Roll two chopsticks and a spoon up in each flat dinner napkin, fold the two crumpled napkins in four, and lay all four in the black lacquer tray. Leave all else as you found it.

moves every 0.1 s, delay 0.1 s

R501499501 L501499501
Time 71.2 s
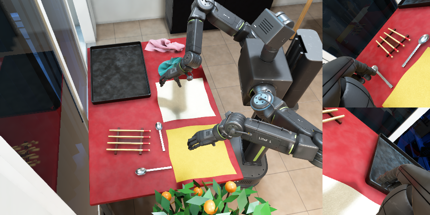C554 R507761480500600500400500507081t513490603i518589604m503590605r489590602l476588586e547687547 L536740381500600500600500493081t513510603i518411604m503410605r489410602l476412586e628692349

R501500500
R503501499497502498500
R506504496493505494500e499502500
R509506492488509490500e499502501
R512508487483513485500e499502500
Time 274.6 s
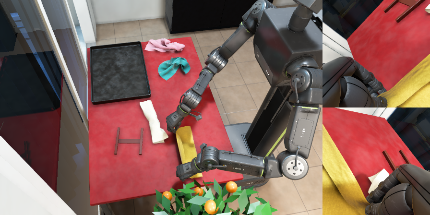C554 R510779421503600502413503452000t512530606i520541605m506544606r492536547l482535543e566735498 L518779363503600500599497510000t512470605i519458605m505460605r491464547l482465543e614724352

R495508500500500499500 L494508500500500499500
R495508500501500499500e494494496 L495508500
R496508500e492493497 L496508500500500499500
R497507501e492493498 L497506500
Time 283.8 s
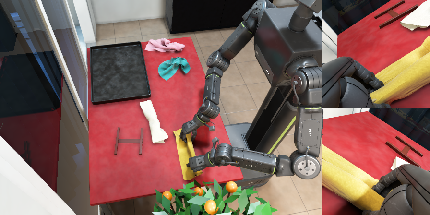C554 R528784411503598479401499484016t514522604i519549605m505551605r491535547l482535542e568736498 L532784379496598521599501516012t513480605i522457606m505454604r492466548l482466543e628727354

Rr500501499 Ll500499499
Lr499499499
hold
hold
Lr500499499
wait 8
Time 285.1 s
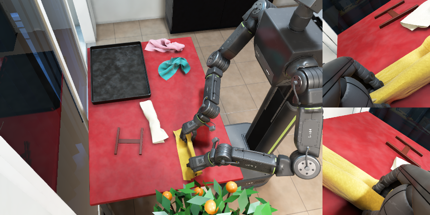C554 R528784411503598479401499484016t514522604i519549605m505551605r492536547l482535542e568736498 L532784379496598521599501516012t513480605i522457606m505454604r492464547l482465543e628727354

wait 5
R500499502 L501500500
R500497502 L501497501
R500494501 L501495501
R500492501 L501493501
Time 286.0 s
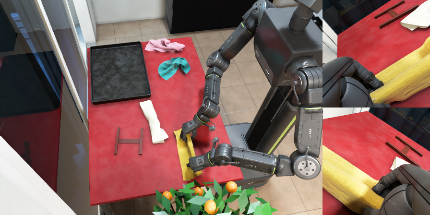C554 R528784411503598479401500484008t514527603i519547605m505548604r492536547l482535542e568736498 L532784379496598521599500516011t513479605i522457606m505455604r492464547l482465543e628727353

R501491501i500496499 L501491501
R501491501m500497499 L501490501
R501491501t500506499i500495499 L501490501m500504499
R501491501m500497499 L501491501
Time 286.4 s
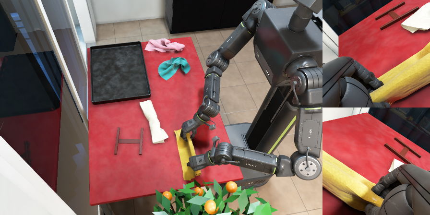C554 R528781411503598479401500484004t514530603i519546605m505546604r492536547l482535542e568736498 L532781379496598521599500516009t513478605i521457606m505455604r492464547l482465543e629726352

R501492501t500507498i499495498 L501492501
R501493501t500508498i499494498m500496499 L501493501t500486496i496510496
R501495501 L501495501500501500500
hold
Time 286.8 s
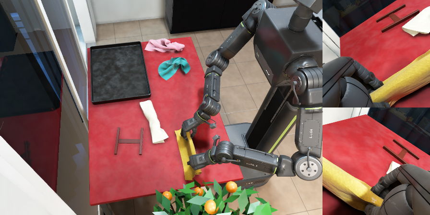C554 R528779411503598479401500484003t513530603i520546605m505545604r492536547l482535542e567736499 L533779379496598520599500516009t513478604i521457606m506456605r492464547l482465543e629725352

Ri499494498
Rt500509497
Rm499496499
hold
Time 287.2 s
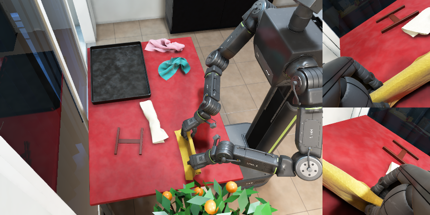C554 R528778411503598479401500484003t513530603i520545605m505545604r492536547l482535542e567736499 L533778379497598521599500515009t513478604i521457606m506456605r492464547l482465543e629725351

Ri498494498
hold
hold
hold
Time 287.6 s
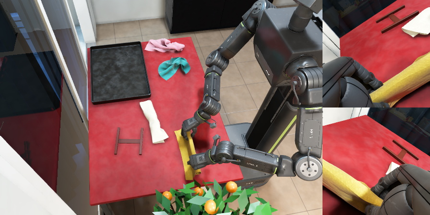C554 R528778411503598479401500484003t513529603i520545605m504544604r492536547l482535542e567736499 L533778379497598521599500515009t512478604i521457606m506456605r492464547l482465543e629725351

hold
hold
hold
hold
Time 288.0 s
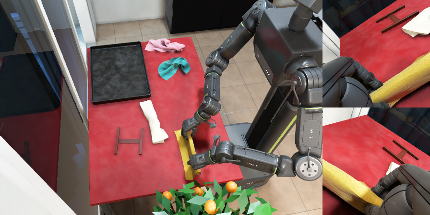C554 R528778411503598479401500484003t513529603i520545605m504544604r492536547l482535542e567736499 L533778379497598521599500515009t512478604i521457606m506456605r492464547l482465543e629725351

hold
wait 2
Ri499494498
hold
Rt501510497
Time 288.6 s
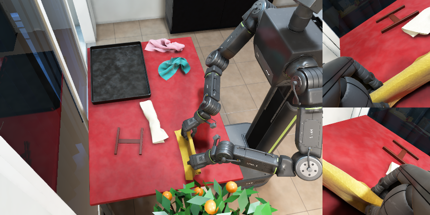C554 R528778411503598479401500484003t513529603i520545605m504544604r492536547l482535542e567736499 L533778379497598521599500515009t512478604i521457606m506456605r492464547l482465543e629725351

hold
Ri499494498
Rm500496498
Lm499504498
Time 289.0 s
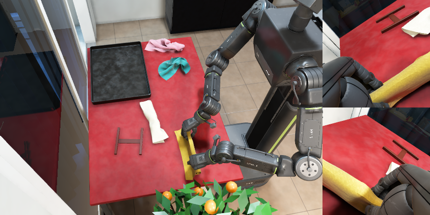C554 R528778411503598479401500484003t513530604i520545605m504544604r492536547l482535542e567736499 L533778379497598521599500515009t512478604i521457606m506456605r492464547l482465543e629725351

hold
hold
R500498501 L501498501
R501494502500500499500 L501494502500500499500
R501489504501500498500 L501489503
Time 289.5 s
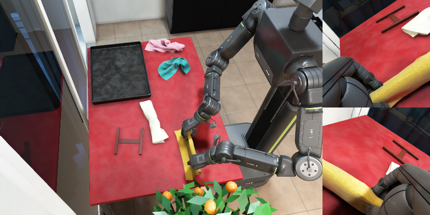C554 R528778411503598479401500484003t513529604i520545605m505544604r492536547l482535542e567736499 L533778379497598521599500515009t512478604i521457606m505456605r492464547l482465543e629725351

R501484505501500496500 L501483505500500497500
R501481507501500495500 L502480507501500496500
R502479507501500494500e487491505 L503479508501500494500
R503480509501500493500e469477509 L503480509501500493500
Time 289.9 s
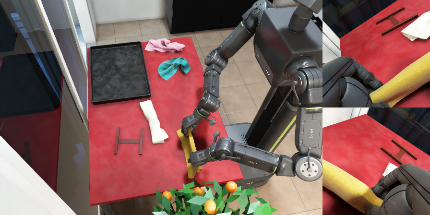C554 R529772413508598480401505485003t513529604i520545605m505544604r492536547l482535542e565735500 L533772380501598521599495516009t512478604i521457606m505456605r492464547l482465543e627723350

R503481510501500492500e458465512 L503481510501500491500
R502483512502500490500i498494498e457460513 L503483511502500490500
R502485513502500489500e465463510 L503485512502501489500e482495497
R503487512502500488500e473469508 L503486512502501489500e481493496
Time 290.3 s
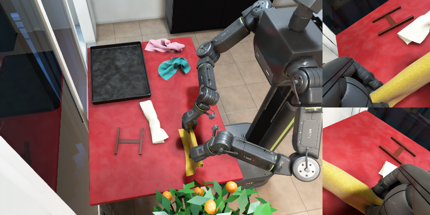C554 R530766416518597482402515485003t513529604i520545606m505544604r492536547l482535542e552723504 L534767384512597523597484516009t512478604i521457606m505456605r492464547l482465542e622722349

R504488512502500489500e480475507 L504488511502500489500e481492496
R504489511502500489500e485480507 L504489510502500490500e482493497
R503491511502500489500e489484506 L504491510502500490500e482494499
R503492511502500489500e491486506 L504491510501500489500e481494499
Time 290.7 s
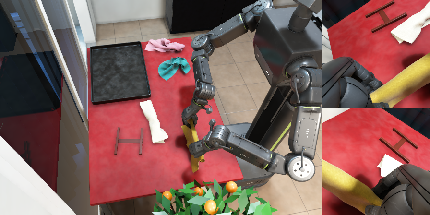C554 R531763419530594484405528485003t513529604i520545606m505544604r492536547l482535542e546716507 L536763387524594525595472515009t512478604i521457606m505456605r492464547l482465542e616719348

R503493511502500489500e492488506 L503492511502500489500e481494500
R504493511502499489500e493489505 L503493511502501490500e481492499
R503494510501499490500e494489505 L503495510502501491500e483489497
R503495508501500491500e494490504 L503496508501501492500e484486495
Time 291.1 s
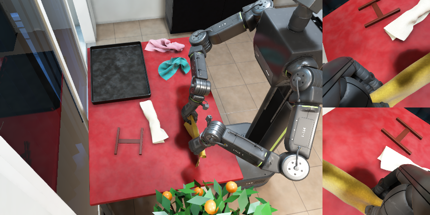C554 R533760423542590486410540486003t513529604i520545606m505544604r492536547l482535542e544712509 L537761391536590527591460514009t512478604i521457606m505456605r492464547l482465542e610717347

R502497507501500493500e495490503 L503496506501500493500e486487495
R502498505501500495500e495491501 L503497504500500495500e490490496
Le494494498
L501499502500500499500
